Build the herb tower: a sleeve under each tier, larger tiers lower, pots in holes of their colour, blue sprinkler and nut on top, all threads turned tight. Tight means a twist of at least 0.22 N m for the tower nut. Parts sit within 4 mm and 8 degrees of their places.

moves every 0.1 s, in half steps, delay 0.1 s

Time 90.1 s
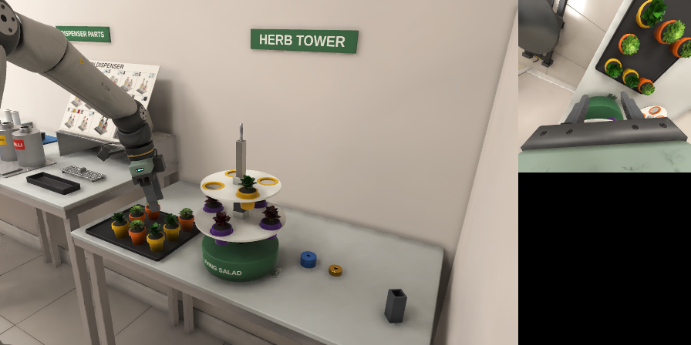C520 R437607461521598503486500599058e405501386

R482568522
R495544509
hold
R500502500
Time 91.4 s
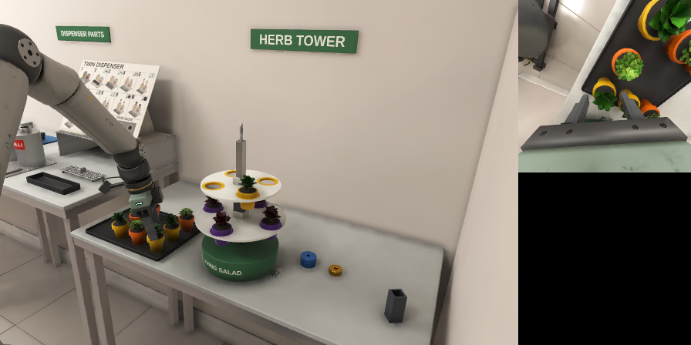C520 R435627465520598503486500599058e404510397

hold
hold
R500500500500498500483
R500500500
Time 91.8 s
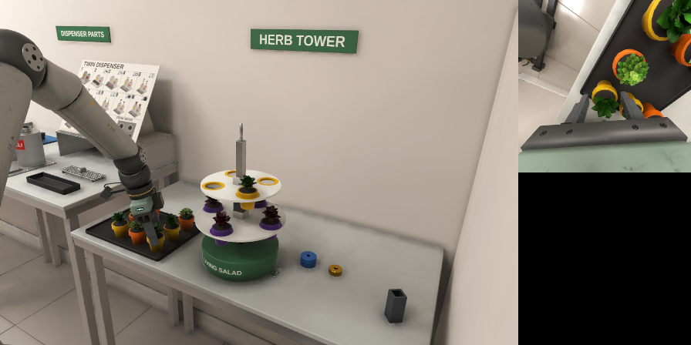C520 R435629465520598503486500599058e404512398

hold
hold
R500500500500500500495
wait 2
R500472500
R502440498
R509410487500502500500
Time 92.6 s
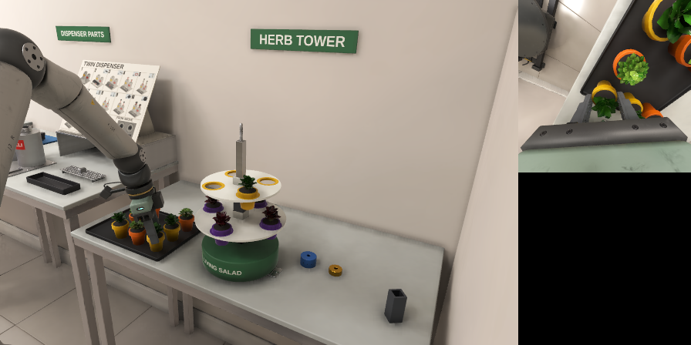C520 R435625465520598503485500599046e404509395

R517392476
R529384469498504500500
R539386468498506500500
R549390470500508500500
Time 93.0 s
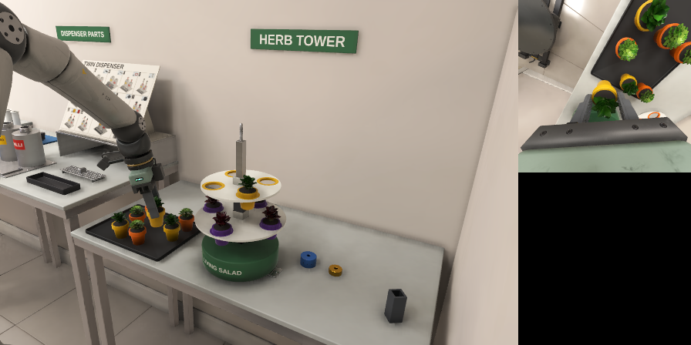C520 R439605460520598503487500599046e406500385

R557392472500508500500
R566398475498508500500
R572402478498508498500
R583410483500508498500
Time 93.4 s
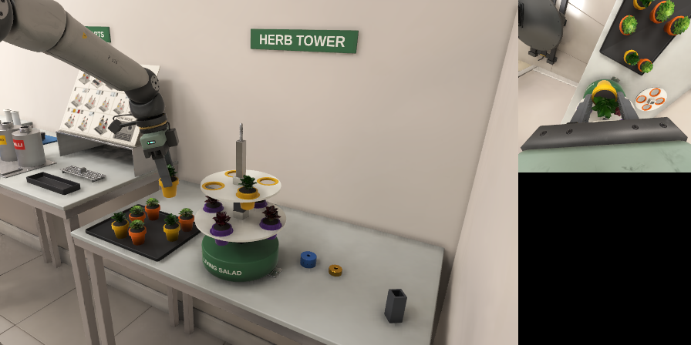C520 R451581454520598502493500600046e410493373

R589422486500508500500
R585456491500506500500
R574492494
R548524499
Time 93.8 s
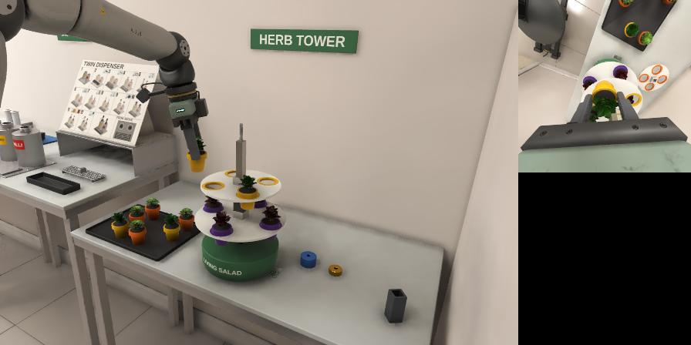C520 R472565451521598500499500600046e417493373

R524540501
R506532501
hold
hold
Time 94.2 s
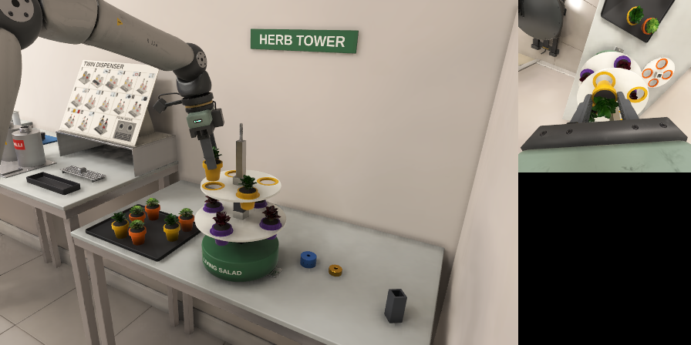C520 R477571451521598500499500600046e419494375

hold
hold
R502518500
R502536500500500502500
R500544500e496508515
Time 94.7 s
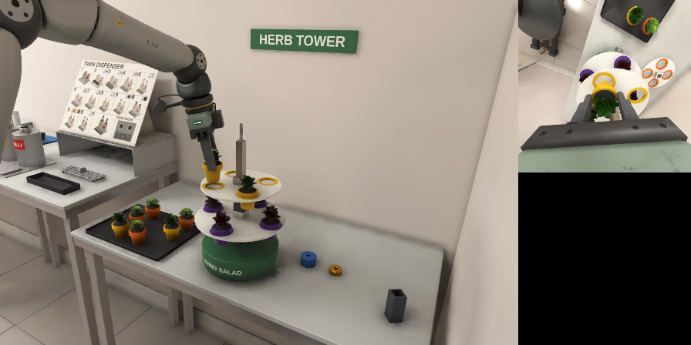C520 R477573451521598500498500600046e419494376

R500542500
R500534500
R502526498
R500512500
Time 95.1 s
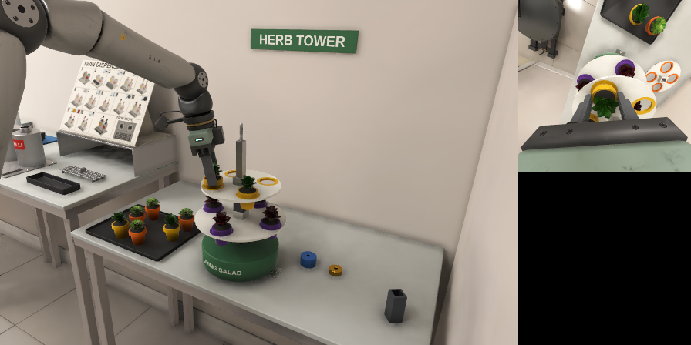C520 R477582451520598500498500600046e418496378

hold
R500500500
hold
R500500500500500500513
